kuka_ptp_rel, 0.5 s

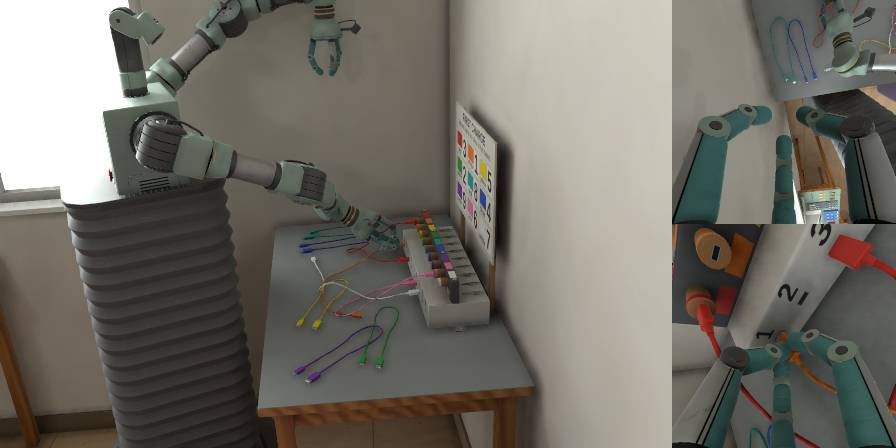R joints 66 3 -111 60 40 -79 -44, 683 -65 43, 77 -25 -59, -55 22 -81, 2, tips 0 0 142, 13 4 145, -13 4 145. L joints 129 10 -132 43 -84 122 -110, 599 179 528, 0 0 -100, 0 -100 0, 30, tips 0 23 147, 20 -11 147, -20 -11 147. Torso joints 444. Camera -118 -1737 902, 32 86 -39, 93 -37 -7

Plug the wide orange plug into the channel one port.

R: PTP_REL {A1 1.08, A2 0.56, A3 -0.53, A4 4.34, A5 4.74, A6 -3.41, A7 0.59}
R: GRIP(27.0)
R: SET_thumb({thumb_x 0.0, thumb_y -28.9, thumb_z 8.2})
R: SET_index({index_x 23.5, index_y 14.3, index_z 11.0})
R: SET_middle({middle_x -24.1, middle_y 14.9, middle_z 12.2})
L: PTP_REL {A1 0.36, A2 0.30, A3 0.17, A4 0.76, A5 0.06, A6 -0.25, A7 0.50}
L: GRIP(30.5)
